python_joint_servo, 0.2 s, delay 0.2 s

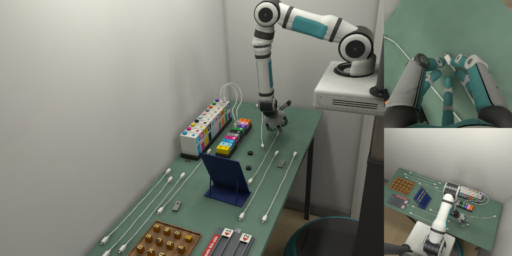R joints -4 63 121 -91 39 7, 401 -137 855, -1 -64 -77, 1 77 -64, 28, tips 0 -22 147, 20 -7 147, 13 18 147, -13 18 147, -21 -7 147. Torso joints 866. Base. Camera -80 1467 1775, 46 -75 -48, -87 -48 -10
arm.servo_j([-0.063, 1.105, 2.112, -1.594, 0.686, 0.121])
arm.gripper.move(0.028)
arm.move_thumb(0.000, -0.022, 0.147)
arm.move_index(0.020, -0.007, 0.147)
arm.move_middle(0.013, 0.018, 0.147)
arm.move_ring(-0.013, 0.018, 0.147)
arm.move_little(-0.021, -0.007, 0.147)
torso.move(0.866)
base.move(0.000, 0.000, 0.000)

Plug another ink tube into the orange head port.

arm.servo_j([0.013, 1.219, 2.023, -1.688, 0.694, 0.156])
arm.move_middle(0.013, 0.018, 0.146)
arm.move_little(-0.020, -0.007, 0.147)
